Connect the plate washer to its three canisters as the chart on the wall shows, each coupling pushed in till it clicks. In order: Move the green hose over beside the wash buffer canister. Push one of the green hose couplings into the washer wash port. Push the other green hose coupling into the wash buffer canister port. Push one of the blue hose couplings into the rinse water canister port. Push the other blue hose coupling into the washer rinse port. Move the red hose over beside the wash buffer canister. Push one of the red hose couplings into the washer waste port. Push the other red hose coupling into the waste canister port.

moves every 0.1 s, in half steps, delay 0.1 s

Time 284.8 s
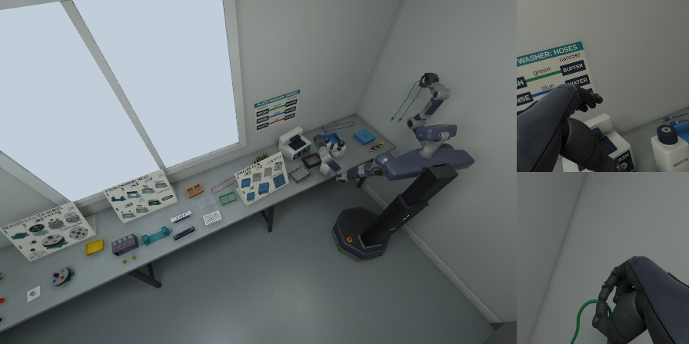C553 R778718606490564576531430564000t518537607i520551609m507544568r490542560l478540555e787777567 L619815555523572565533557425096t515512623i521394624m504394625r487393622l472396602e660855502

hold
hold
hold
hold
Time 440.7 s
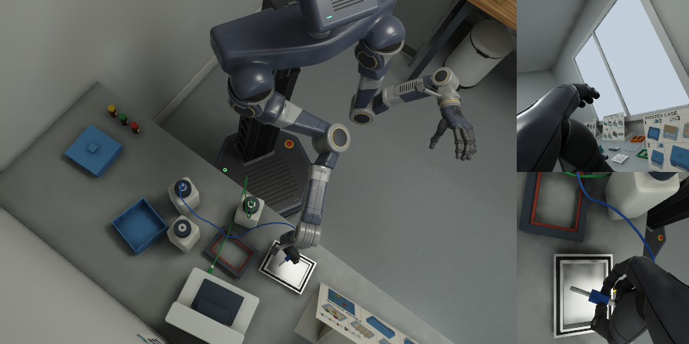C569 R561886317522582447462557573003t518534606i520558607m507545563r490543556l478542551e582819398 L666806386487555417483581556096t515520618i521386619m504385620r487384617l472388597e623859448

R458526486497470522500t502507497i500493497m500500499
R454522485497470522500
R450520484497472522500
R449520482497472522500
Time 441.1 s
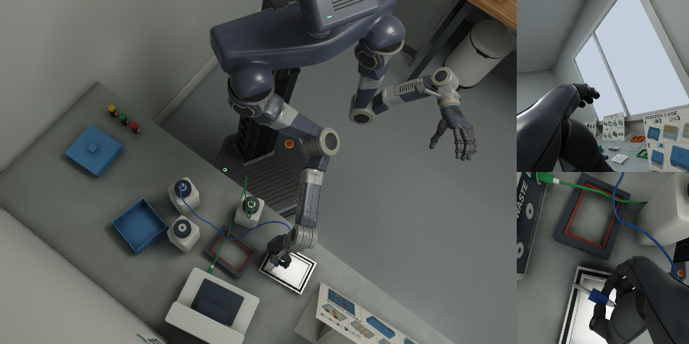C569 R551893314520585451435549558003t520533606i518558608m507545562r490543555l478542550e576829399 L666806386487555417483581556096t515520618i521386619m504385620r487384617l472388597e623859448

R445522479496472524500
R438524477497474522500
R434526476498478518500
R445522481497486512500
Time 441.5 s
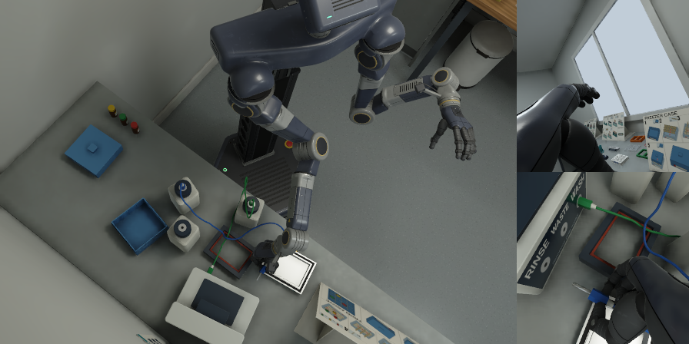C569 R538899309515587453417537542004t520533607i518558608m507545562r490543555l478542550e570836398 L666806386487555417483581556096t515520618i521386619m504385620r487384617l472388597e623859448

R462514487497494505500
R481506494498498501500m500500501l500499501
hold
Rt500508496
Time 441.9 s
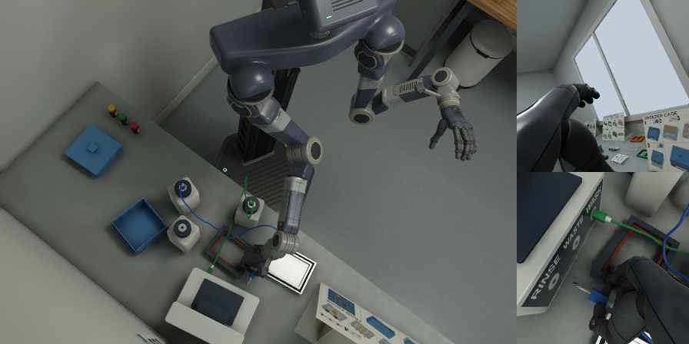C569 R531902306514587453414534537004t520533607i518558608m507545562r490543555l478542551e565840396 L665806386487555417483581556096t515520618i521386619m504385620r487384617l472388597e623859448

hold
R498498501
R494498492502494500500
R491498484502490499500e501492478
R490498479502488499500
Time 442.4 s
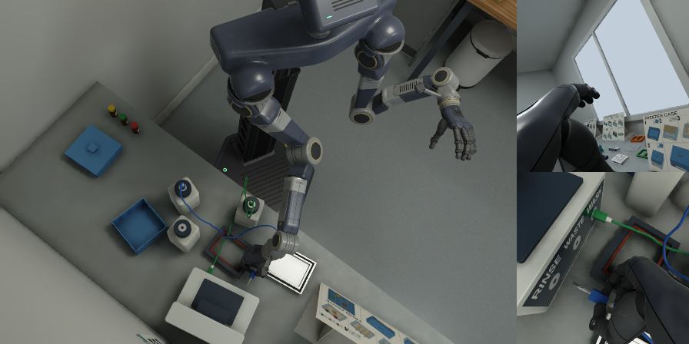C569 R531902306514587453414534537004t520533607i518558608m507545563r490543555l478542551e565840396 L666806386487555417483581556096t515520618i521386619m504385620r487384617l472388597e623859448

R490498479502490499500
R493498484500494498500
R494498488
R494498490
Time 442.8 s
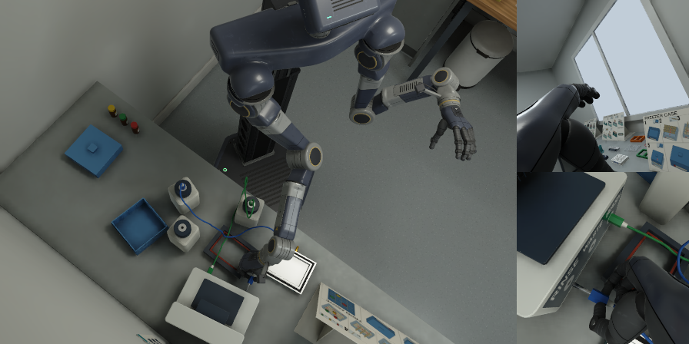C569 R530902301519588456411534530004t520533607i518558608m507545563r490543555l478542551e565839391 L666806386487555417483581556096t515520618i521386619m504385620r487384617l472388597e623859448

R494498492
R494500490
R493500488
R493498488502504500500
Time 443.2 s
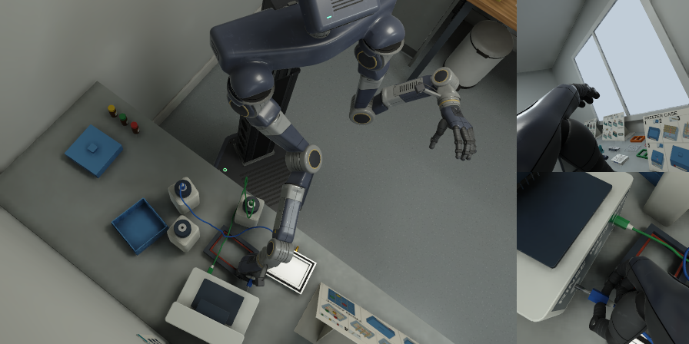C569 R529901298519588456411535530004t520533607i518558608m507545563r490543555l478542551e564838388 L665806386487555417483581556096t515520618i521386619m504385620r487384617l472388597e623859448

R492498490502508499500t499508496
R493496486502510499500t500509495i502491496
R491496486502510499500t501511493i502489494
R492498490500502500500t503513493i503488493
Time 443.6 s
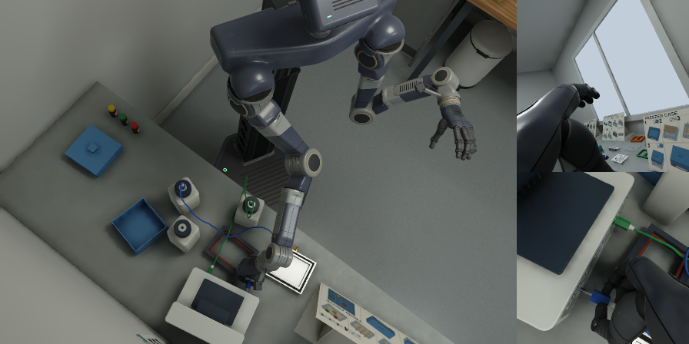C569 R528902297518588457413535534003t518533606i518559608m507545563r490543555l478542551e563836384 L666806386487555417483581556096t515520618i521386619m504385620r487384617l472388597e623859448

R495498497498496501500t503514492i503486492
Rt503516491i502484491
R498496500498498500500t502517490i501484490
hold
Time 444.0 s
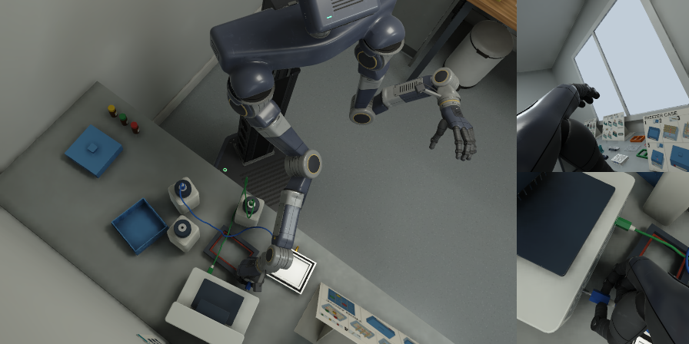C569 R528902296517589457413534536003t518534606i519558607m507545563r490543555l478542551e563836384 L666806386487555417483581556096t515520618i521386619m504385620r487384617l472388597e623859448

hold
Rt502513493i503488493
Rt501504498i501495498
Rt500499500i499500500
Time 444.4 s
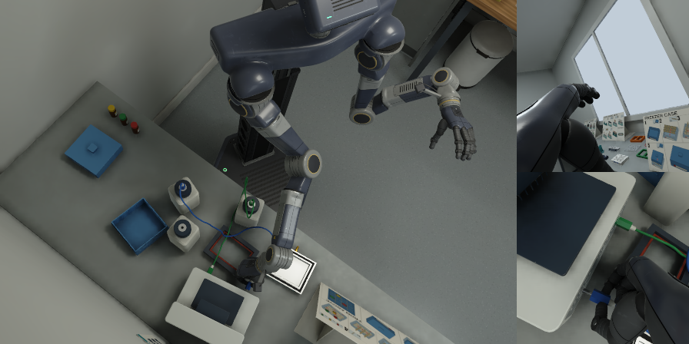C569 R528902296517588457413534535003t518534606i520559608m507545563r490543555l478542551e563836384 L666806386487555417483581556096t515520618i521386619m504385620r487384617l472388597e623859448

Rt499498500i496501499
Rt500497501i499502499
Rt500498500i499501499
Rt500498499
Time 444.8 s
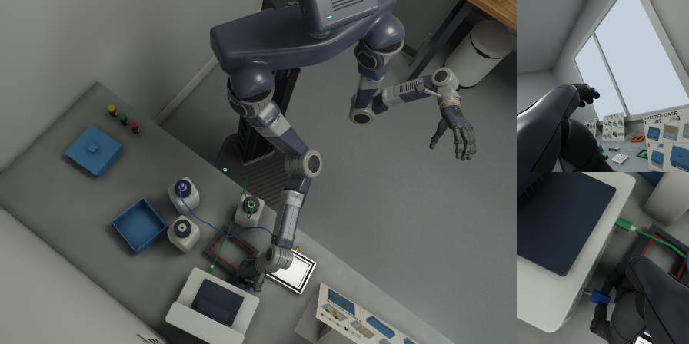C569 R528901296517588456413534535006t518532606i519561608m507545563r490543555l478542551e563836384 L666806386487555417483581556096t515520618i521386619m504385620r487384617l472388597e623859448

Rt500499499
R499500504
R502500511t500501500i500502500m500499505r500498504l501499504
R504500517m500499506r500499503l500499503
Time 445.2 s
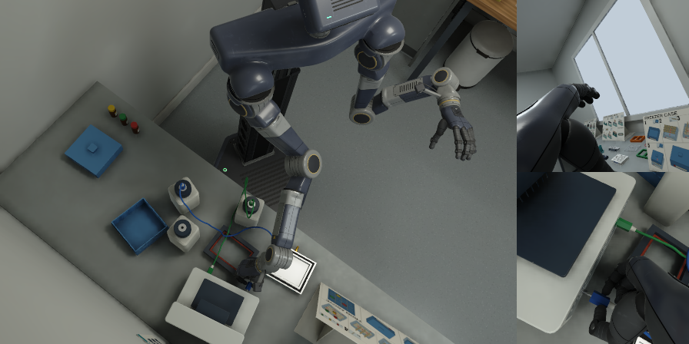C569 R527901296517588456413534535008t518530606i518561607m507545563r490543555l478542551e563836384 L665806386487555417483581556096t515520618i521386619m504385620r487384617l472388597e623859448

R508500520m500500506r500498506l501497503
R506500518m500499505l501498503
Rr500499505
R499500504m500500503r500500502
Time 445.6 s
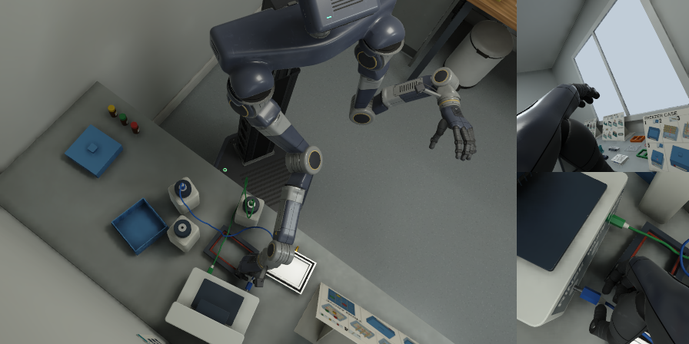C569 R529901299517588456413534535008t518531606i518563607m507544570r490541562l479539555e564838388 L665806386487555417483581556096t515520618i521386619m504385620r487384617l472388597e623859448

Rm500500502r500500502l500500502
Rm500500502r500500502
Rt499504501i500496501l500501503
hold
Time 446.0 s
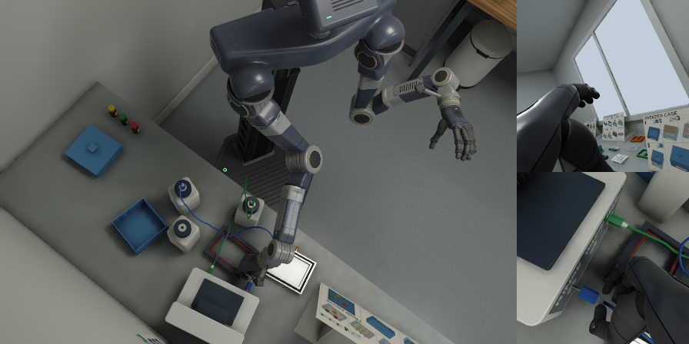C569 R529902300517588457413534535007t518531606i518563607m507543573r490541564l479538558e564838388 L665806386487555417483581556096t515520618i521386619m504385620r487384617l472388597e623859448

Ri500495500r500500501
Rt500502500i500494500
Rt501497500i501494500
Ri501495500
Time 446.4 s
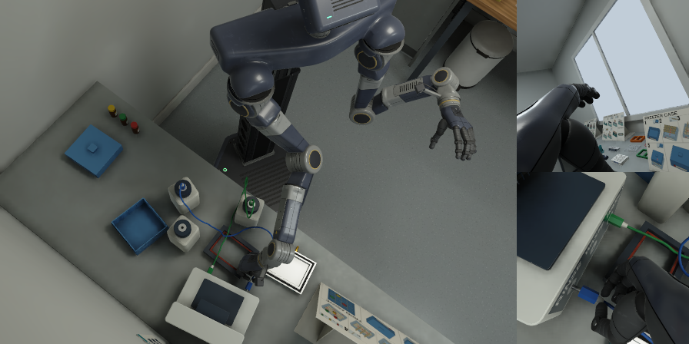C569 R529901300517588457413534535001t517534607i518557608m507543574r490541566l478539560e564838388 L666806386487555417483581556096t515520618i521386619m504385620r487384617l472388597e623859448

Rt500501499i500498498
Rt500507497i501496496m500500498r500500498l500500498
Rt501511495i502492494m500500497r500500497l501500497
Rt501511495i502491495m500500497
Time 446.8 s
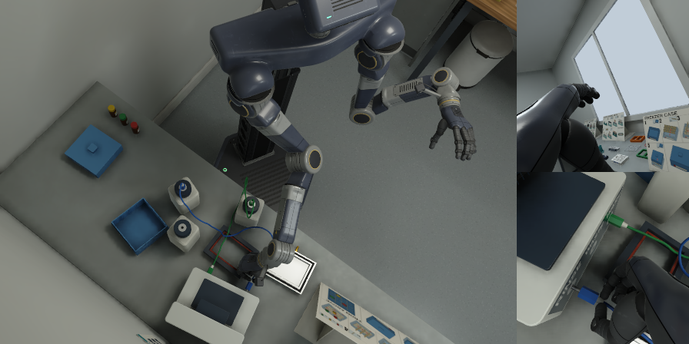C569 R529902300518588457413534535000t518534606i519553607m507543573r490541566l478539560e564838388 L665806386487555417483581556096t515520618i521386619m504385620r487384617l472388597e623859448

R498498500500502500500i501490495m500500497r500500497l501501497
R497500493504510499500t500511495m500500497r500500497
R496500489507520496500t501509496i501491495m500500497r500500497l500500498
R495498486507522496500t502510495i502490494m500500497r500500497l500500498
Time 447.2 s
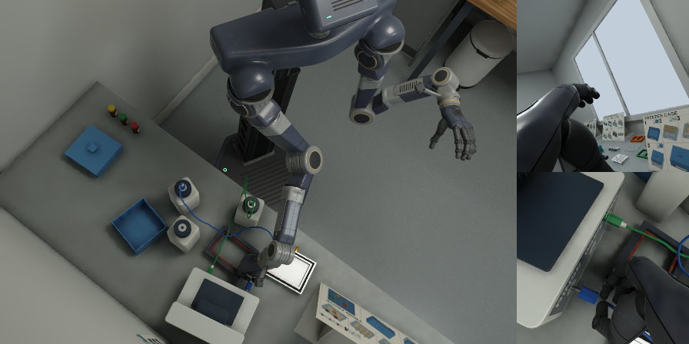C569 R529902300516589457414534539000t517536606i519553608m507543569r490541562l479540556e564837386 L666806386487555417483581556096t515520618i521386619m504385620r487384617l472388597e623859448

R491498484505518497500t502511495i501489494m500500497l500500498
R490496481502514499500m500500497r500501497l500501498
R489494479502512499500i502489494m500500497l500501498
R486492474
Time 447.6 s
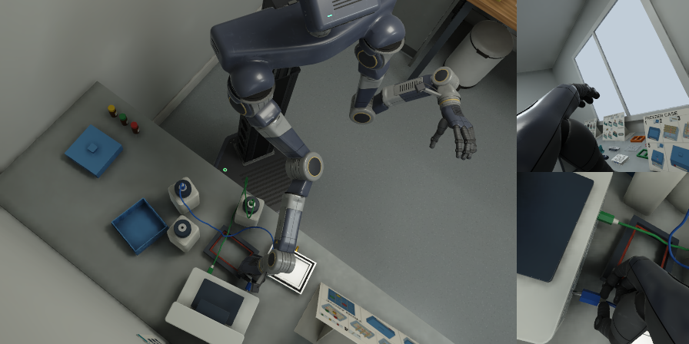C569 R529902299513591460422534552000t515536606i520553608m507543565r490541558l479540553e563833380 L666806387487555417483581556096t515520618i521386619m504385620r487384617l472388597e623859448

R484492474m500501499r499501499l500501498
R482492471
R484494474
R485490476i502488493m500501499r500501499
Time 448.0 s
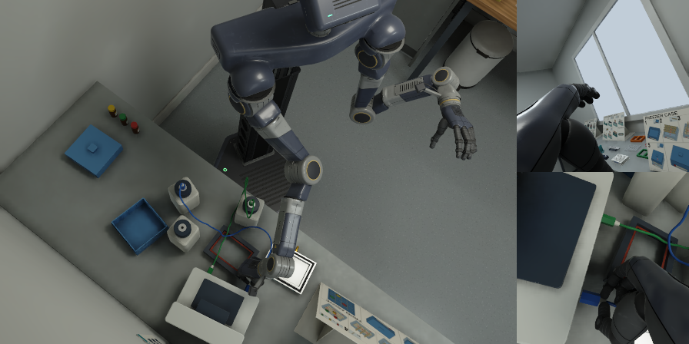C569 R528901297512591460423534555000t514537606i519554608m507544563r490542557l478542551e562832376 L666806387487555417483581556096t515520618i521386619m504385620r487384617l472388597e623859448

R485490476
R493498488493490503500
R499506498491482504500t505511494e514512530
R500506500493486503500
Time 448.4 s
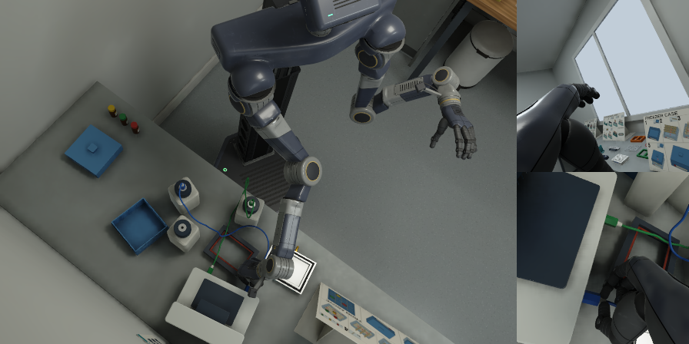C569 R527901296512591460422534552000t514537606i519554608m507545562r490543556l478542551e561832376 L666806387487555417483581556096t515520618i521386619m504385620r487384617l472388597e623859448

hold
hold
hold
R500504500
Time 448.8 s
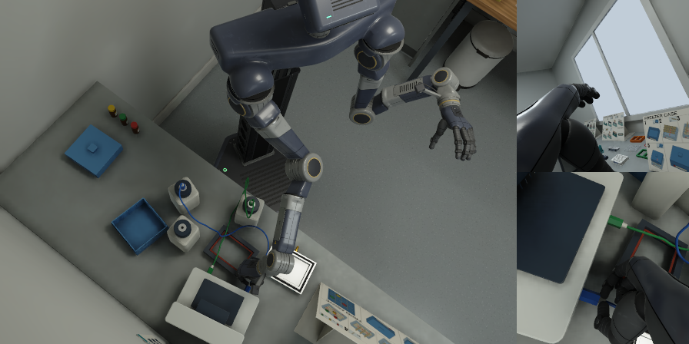C569 R527901296514590458418534547000t515537606i520554608m507545562r490543556l478542551e563834380 L665806386487555417483581556096t515520618i521386619m504385620r487384617l472388597e623860448

R501504502t503506496i501493495m500499503r500499502l500499501
R503502505t502497500i499505498m500498507r500498506l501498505
R503500507t501491500i498513499m499501508l501498508
R498486510t500490501i497514500m499500509
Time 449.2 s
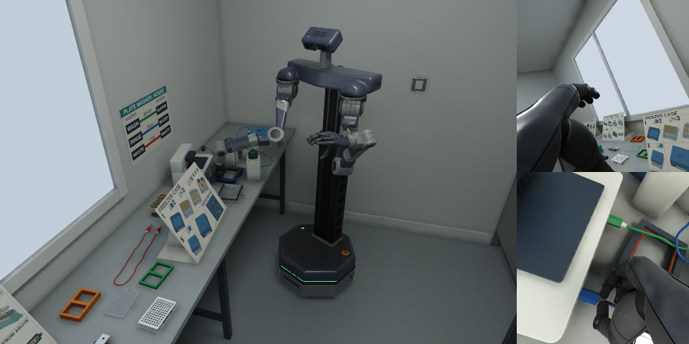C530 R427771697464590474518534592000t517536606i520555607m507544566r490541558l478541552e518703690 L555675595417555486548581534096t515520618i521386619m504385620r487384617l472388597e601729654

R507468511t500492501i498509501r500500502l500499504
R508446514t500497501i499503501m500499503r500500502l500500502
R507428519i500500501r500500502l500500501
R508412517i500499500r500500502e506472478
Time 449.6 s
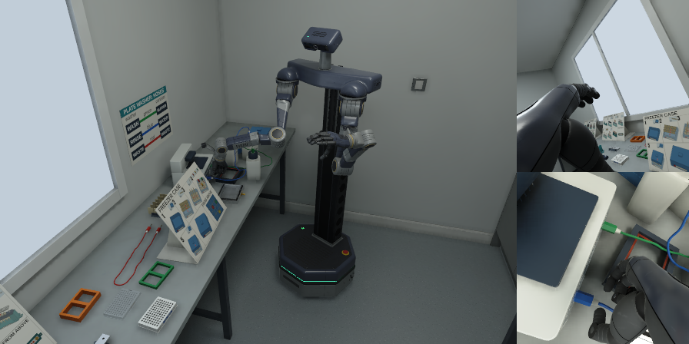C530 R428764698465590474518534592015t517526607i517568608m506544574r490541563l479539559e520702688 L556675595417555486548581534096t515520618i521386619m504385620r487384617l472388597e601729654

R507404511r500500502
R505400508
R502398504t500501499
R500398500e486456477
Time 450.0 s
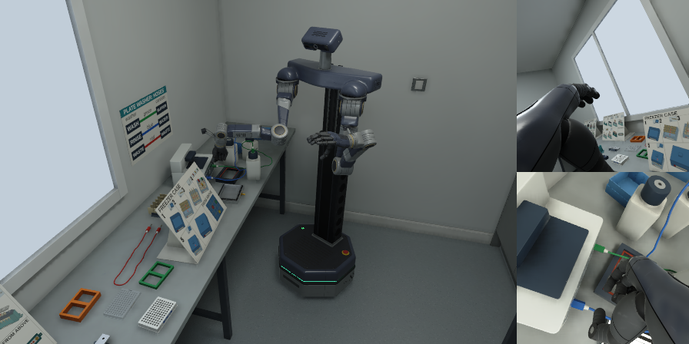C530 R430747701465590473518534592014t517526607i517567608m506543574r490541565l478539560e521696683 L556675595417555486548581534096t515520618i521386619m504385620r487384617l472388597e601729654

R500398500e481450477
R498398499e479450480
R497400501e477450484
R497406501
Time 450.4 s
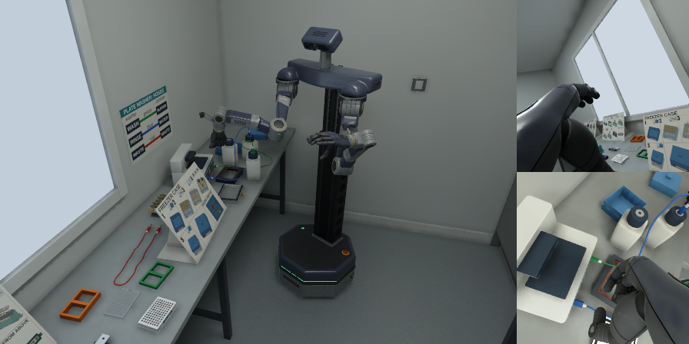C530 R429721700465590473518534592013t517527606i517567608m506543574r490541566l478539560e518686679 L556675595417555486548581534096t515520618i521386619m504385620r487384617l472388597e601729654

R498414499
R498436499
R497458501
R499478502
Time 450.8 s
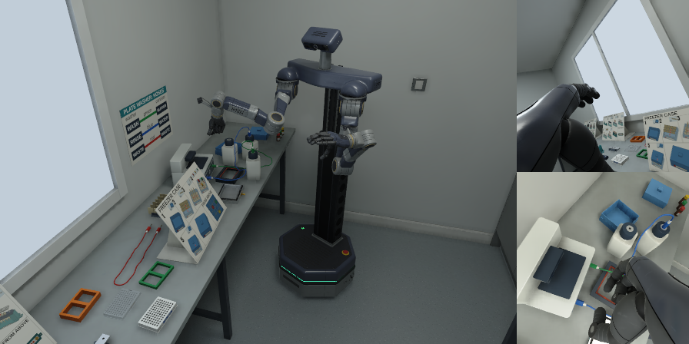C530 R429703699465590474518534592013t517527606i517567608m506543574r490541566l478539560e514677676 L556675595417555486548581534096t515520618i521386619m504385620r487384617l472388597e601729654

hold
hold
hold
Lm500501500
Lt499498501i498502502m499517502r500508502l500501501
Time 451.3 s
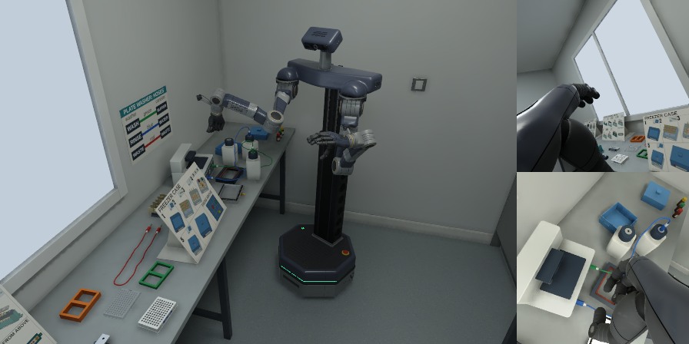C530 R429700699465590474518534592013t517527606i517567608m506543574r490541566l478539560e513675676 L556675595417555486548581534096t515520618i521386619m504385620r487384617l472388597e601729654

Lt500495503i496506503m500547492r500541500l501522510
Lt500493504i495508504m502564466r502569475l505555504
Lt500493504i496507503m502546458r502559454l507568475
Lt500496502m502521465r503529453l505545454
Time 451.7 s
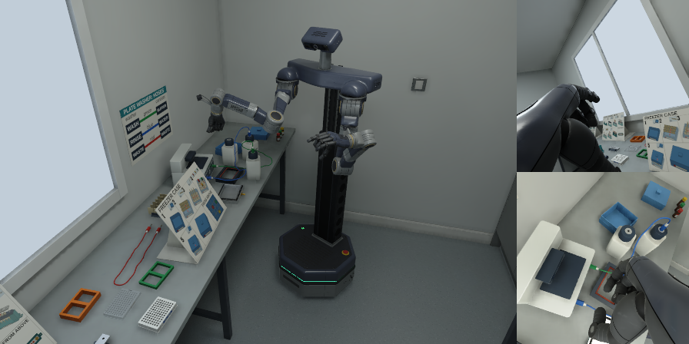C530 R429700699465590474518534592013t517527606i517567608m506543574r490541566l478539560e514675676 L556675595417555486548581534081t515515621i516392623m505446599r488445604l475431606e601729654

Lr501506475l503515462
Ll501501486
Lr500500498l501500498
Lr500500498l500500498
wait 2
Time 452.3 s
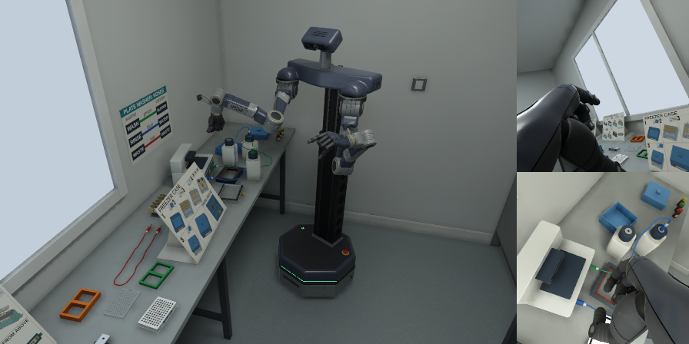C530 R429700699465590474518534592013t517527606i517567608m506543574r490541566l478539560e514675676 L556675595418555486548581534072t515512623i515395624m506457574r490460566l478461561e601729654

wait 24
B501502498
B502506494
B503511490
B504516487
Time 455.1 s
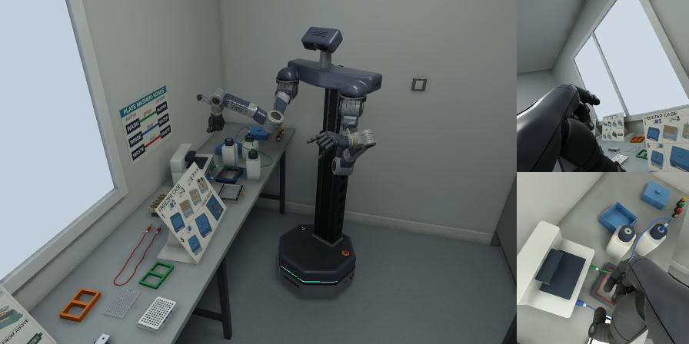C530 R429700700465590474518534592013t517527606i517567608m506543574r490541566l478539560e514675676 L555675595417555486548581534072t515512623i515395624m506457574r490460566l478461560e601729653

B506520483
B507524479
B508527475
B509531472
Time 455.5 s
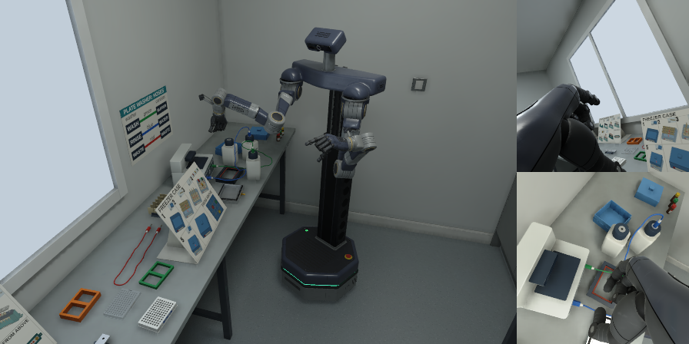C530 R431700700464590475522534591013t517527606i517567608m506543574r490541566l478539560e515675672 L553675589417555490550581532072t515512623i515395624m506457574r490460566l478461560e601729645

B511535469
B512538465
B513541462
B514545459
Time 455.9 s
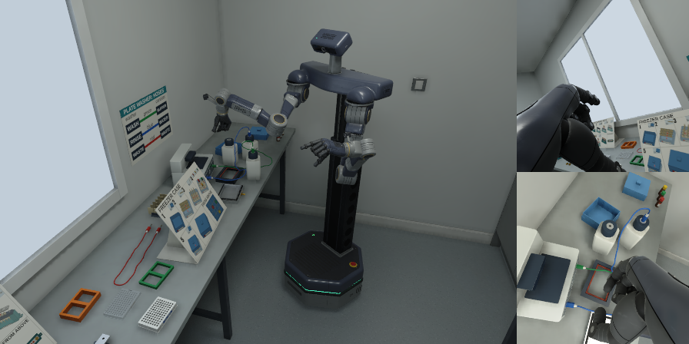C530 R438700701461590479532534588013t517527606i517567608m506543574r490541566l478539560e518675664 L547675578416555499553581526072t515512623i515395624m506457574r490460566l478461560e601729630

B516549457
B517551454
B517554451
B518556449
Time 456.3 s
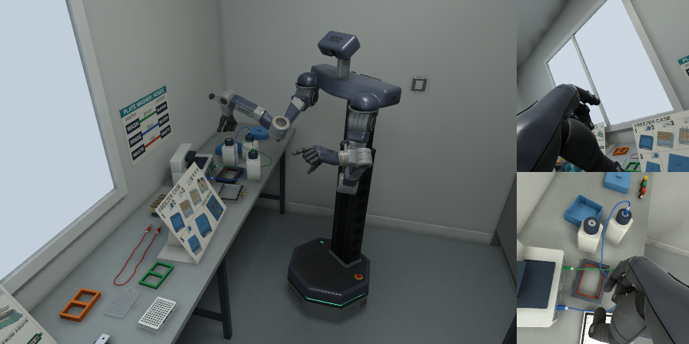C530 R446700700459590485543534583013t517527606i517567608m506543574r490541566l478539560e520675654 L537675564417555510556581519072t515512623i515395624m506457574r490460566l478461560e598729608

B519559447
B520561445
B521563443
B522564442
